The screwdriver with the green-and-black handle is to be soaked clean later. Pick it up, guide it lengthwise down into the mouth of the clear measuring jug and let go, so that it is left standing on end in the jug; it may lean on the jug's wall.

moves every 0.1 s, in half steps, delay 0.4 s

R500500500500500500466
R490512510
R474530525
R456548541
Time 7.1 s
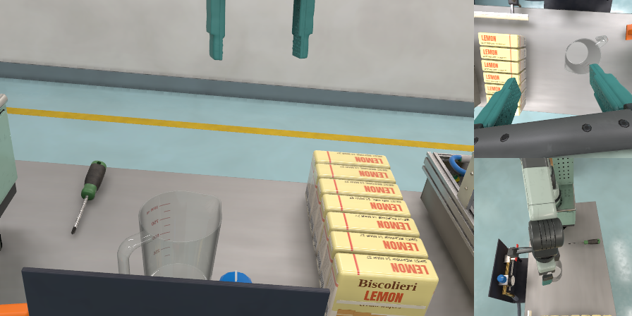C532 R511558399506598480403502476094e430477402

R449560551497502500500
R443568554497504500500
R440572556497506500500
R442570555497506500500
R442570555497506500500
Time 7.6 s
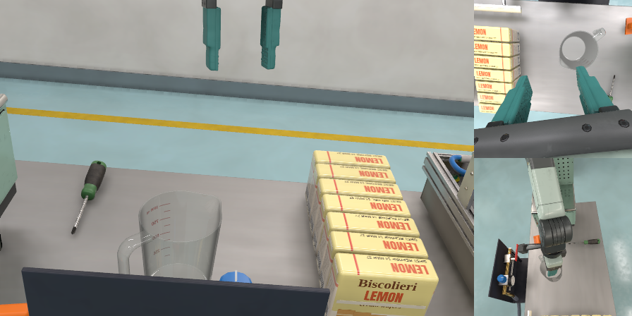C532 R504568407506598480403502477060e427476404

R442570555497506500500
R442570555497506500500
R442570558499506501500
R440572556499506501500
R440570556497506500500
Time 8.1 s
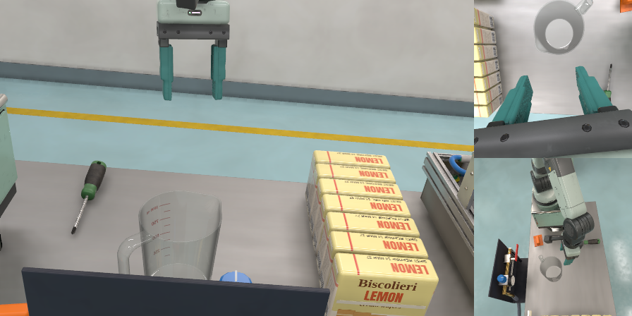C532 R488587422506597476402501482060e427477411

R440570556497506500500
R439570558496506501500
R440566556497506500500
R439566558497508500500
R439568558497508500500
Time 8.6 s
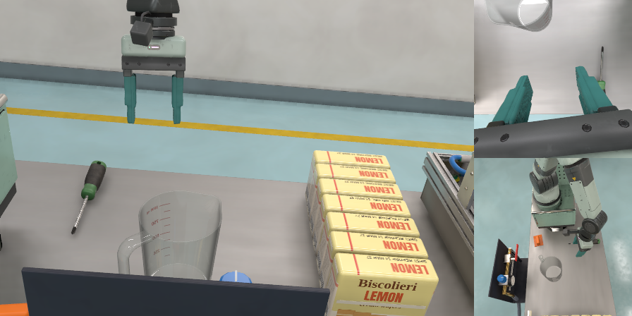C532 R472606437504596473401501488060e432483424

R439566558496508501500
R442562552496506501500
R446560551497508500500
R452554545497508500500
R459550538497506500500
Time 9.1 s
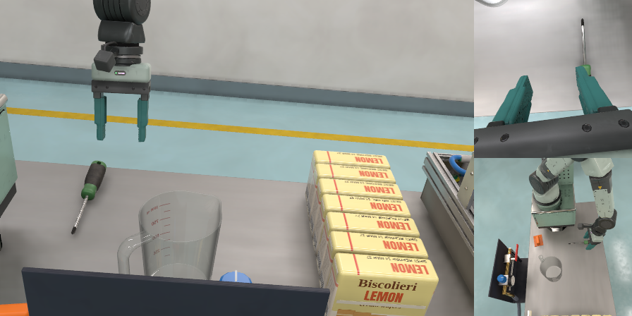C532 R454626454502595469400500495060e434494444

R467550532497504500500
R481536521
R493516510500502500500
hold
hold
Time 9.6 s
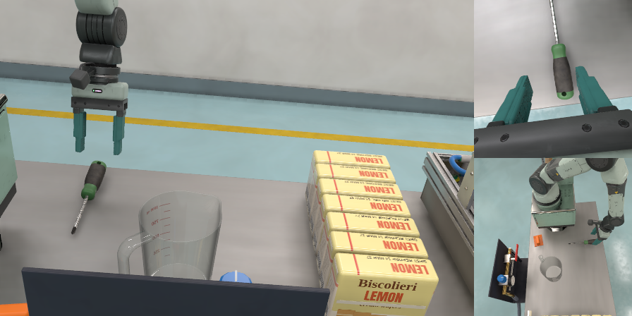C532 R444639463500594466400500500060e432506460

R499502499
R499520501
R496540504500498500500
R496548504
R497544506
R500536506
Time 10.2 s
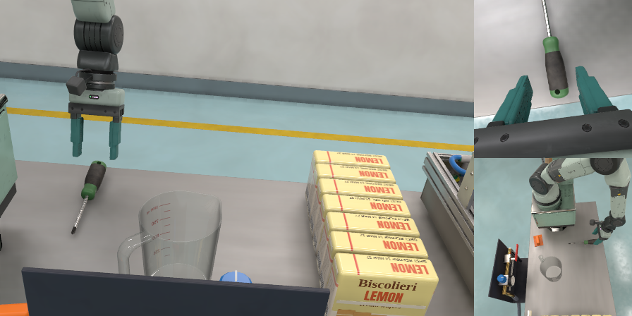C532 R442642465500594466400500501060e432510463

R498528504
R500516503
R499506501
R500500500
hold
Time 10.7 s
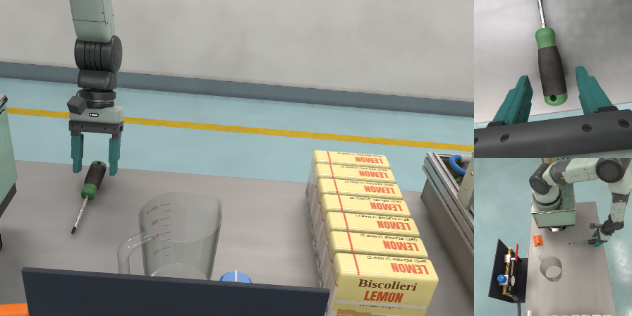C532 R442652466500594465400500500060e433519469

R500500500500500500460
R500500500500500500460
R500500500500500500460
R500500500500500500460
R500500500500500500460
hold
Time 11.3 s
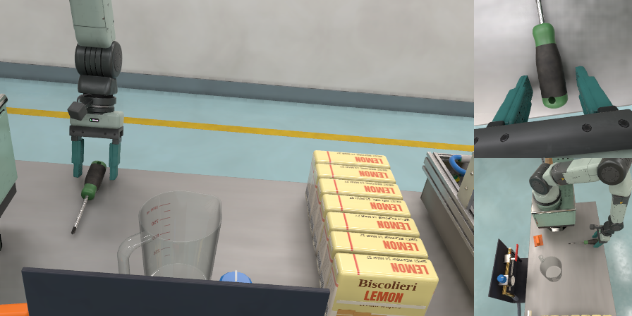C532 R442654466500594466400500500060e433519469

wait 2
Re486500508
Re471500516
Re463502519
Re461502520
Re461504520
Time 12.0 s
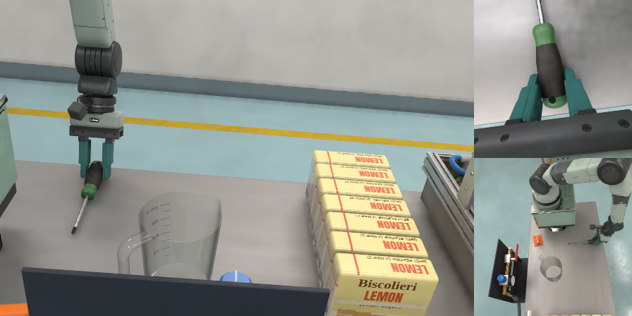C532 R442654466500594466400500501033e432519469

Re463506519
R501494499e464502515
R507476496501500499500e476482501
R514458492502504496500
R523452489503514489500
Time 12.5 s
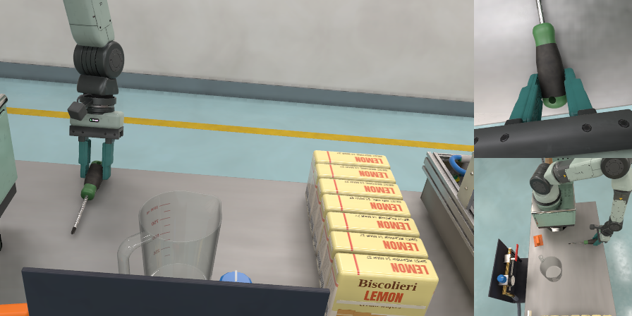C532 R442654466500594466400500501033e422520474

R527452485505522482500
R527456485508526479500
R527458485509528475500
R529458481508530473500
R529456481508528476500
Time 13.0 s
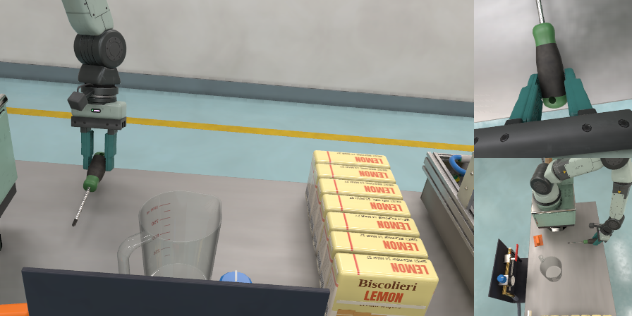C532 R445645464503595468400506507033e417512472

R530454480508528476500
R532454478508528476500
R533452477508528473500
R533450471506528475500
R533448471508528476500
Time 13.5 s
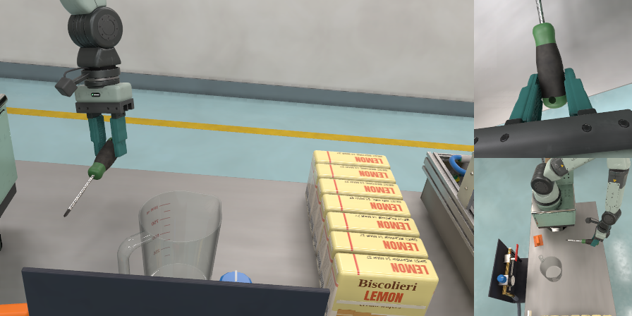C532 R454633459518595473411527536033e408504468

R535448470509530475500
R533448468509530475500
R535446467506528475500
R533446466506528475500
R532448464508528476500
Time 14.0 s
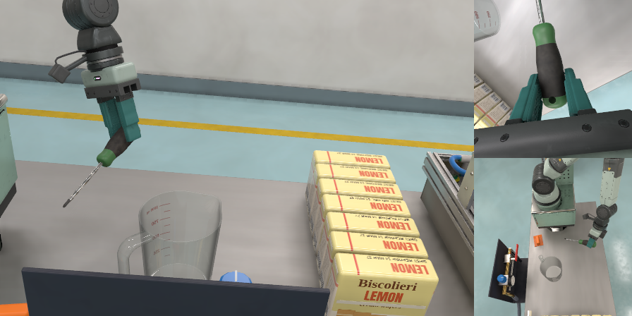C532 R462621453531592475429540558033e399498464

R532448464508528476500
R532446461508528473500
R529448461506528475500
R529448458508530476500
R528450460508528476500
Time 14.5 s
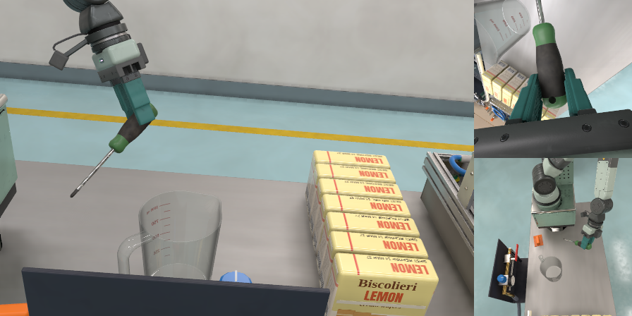C532 R472605442545584471461548579033e390496462

R528450460509528475500
R527450458508528473500
R525454457508528476500
R524456455508528476500
R521458455508530476500
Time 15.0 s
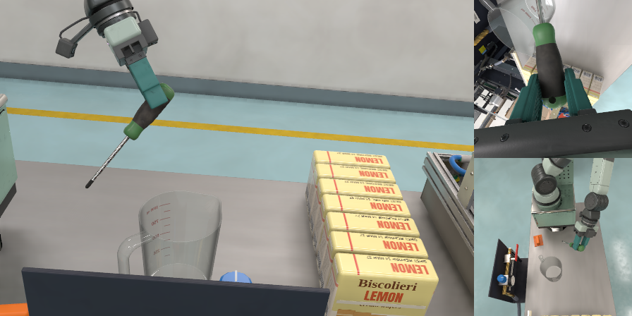C532 R479593433554577465490547588033e383497463

R520460457506528475500
R520462457506528475500
R518464455509528475500
R515466458509528475500
R512470458508528476500
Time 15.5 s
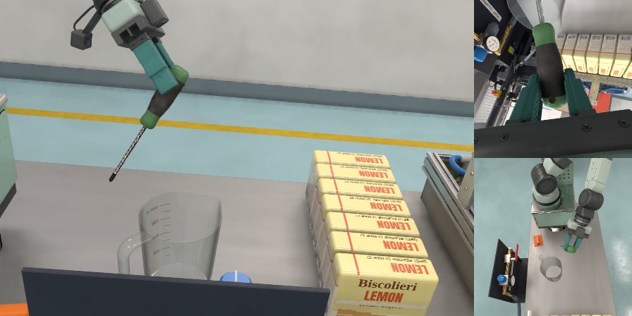C532 R485581421560567456524538589033e381503468

R512474458508530476500
R512478461508528476500e522546532
R511482462508526476500
R508486465508524479500
R508490462506522480500
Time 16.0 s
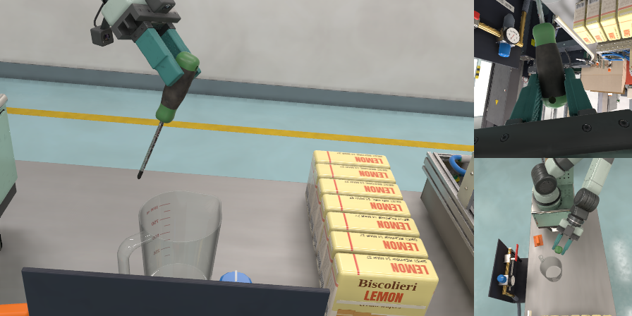C532 R489572410561557445554522581033e384511474

R508496456505518485500
R507502458503514489500
R504502475
hold
R499500499500500500500
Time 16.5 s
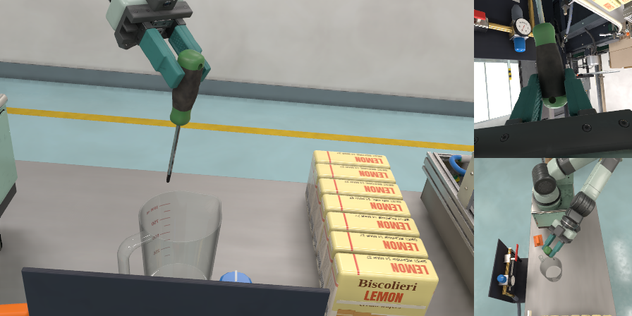C532 R492568399558549435573504568033e392519480

hold
R500508500
R501534501
R500564500
R502588496503500503500
R506600492507500504500
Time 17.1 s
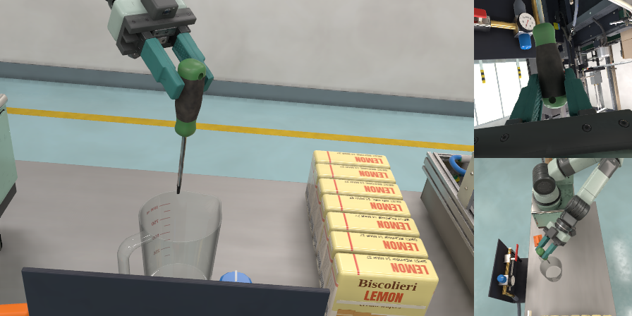C532 R493568394556548433577500564033e395519480

R512600486511500509500
R515592483514500512500
R516582485514498512500
R512572486511498509500
R510560488510500507500
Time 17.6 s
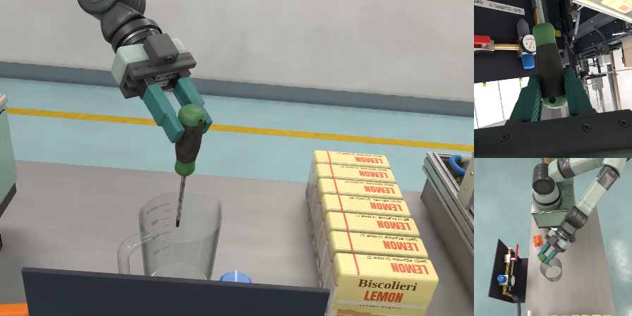C532 R494589393555551434577500564033e409521479

R509550492508500506500
R504538496
R500526497503500503500
R500514500501500501500
R501504499
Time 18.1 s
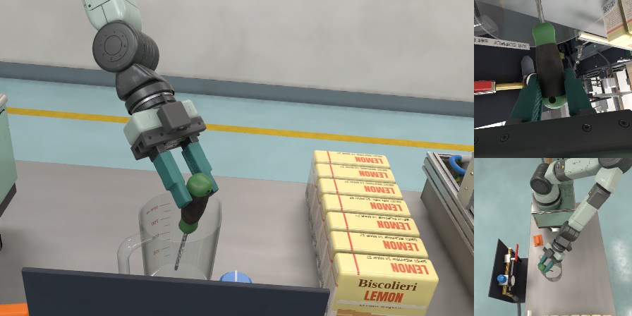C532 R497610389550562440577500564033e430516469

hold
hold
R499500501500500500527
hold
hold
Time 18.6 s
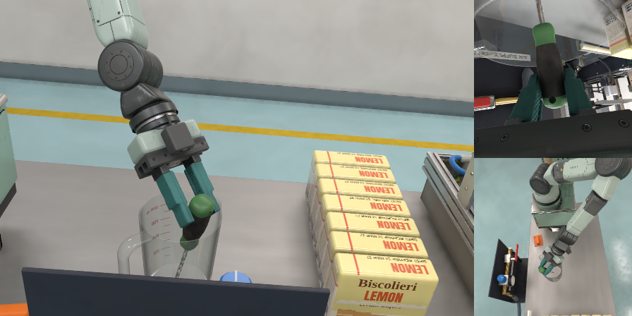C532 R498614389549564441577500564033e433517467

hold
hold
hold
R497496503
R488478514
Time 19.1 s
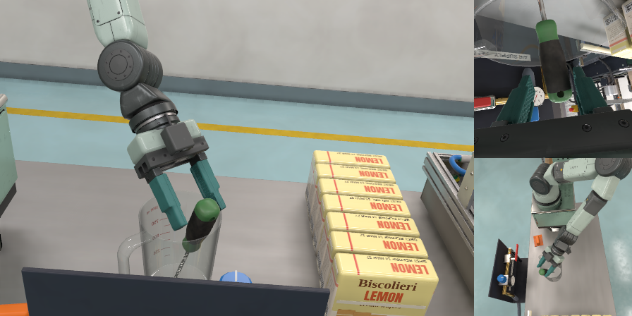C532 R497614389549563441577500564060e433517467

R478456526
R471438536
R468426542
R468424539
R471428533
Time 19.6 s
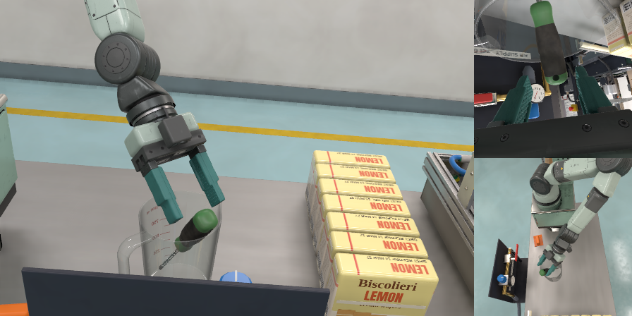C532 R494607392550564441577500564060e426515470

R477436528
R482448522
R490470512
hold
hold
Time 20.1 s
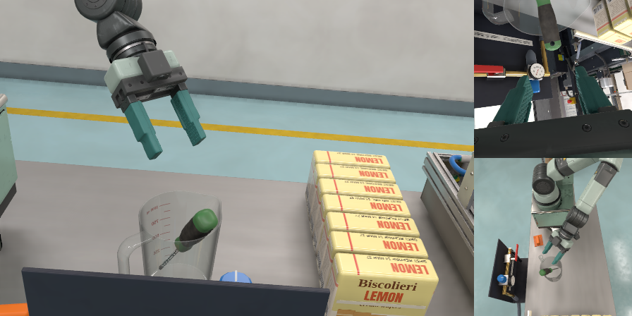C532 R487588402550564441577500564060e398514476

hold
hold
hold
hold
hold
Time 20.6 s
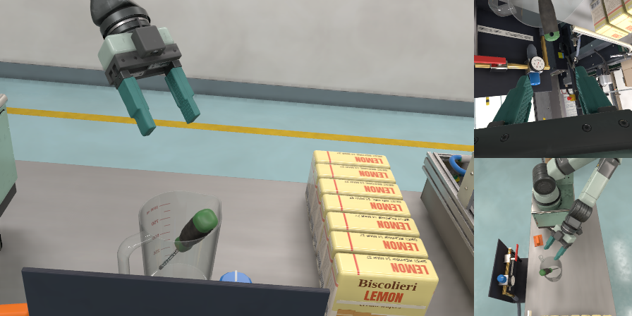C532 R486586403549564441577500564060e394515477

hold
hold
hold
hold
hold
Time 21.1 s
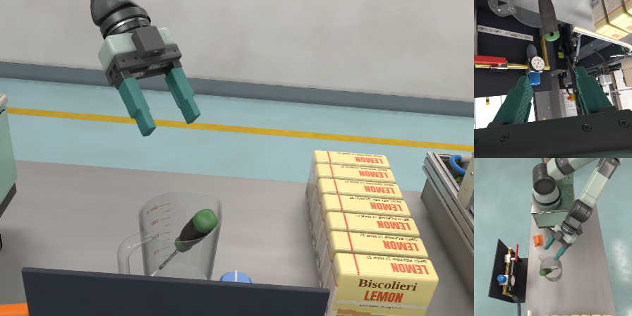C532 R486586403549563441577500564060e394515477

hold
hold
hold
hold
hold
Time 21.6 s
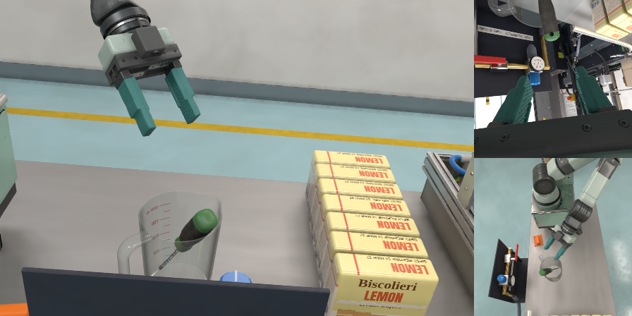C532 R486586403549563441577500564060e394515477

done
